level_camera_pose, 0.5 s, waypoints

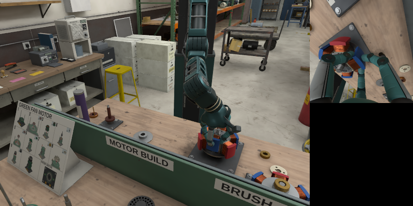R 202 495 610, 3 100 7, -100 3 3, 25, tips 0 -28 151, 7 4 151, -22 13 151. Base. Camera 1383, -1 47 88, 100 3 0
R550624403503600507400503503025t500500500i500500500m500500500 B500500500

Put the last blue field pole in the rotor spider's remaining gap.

R550630403504600507400504503010t500529484i468481471m537483473
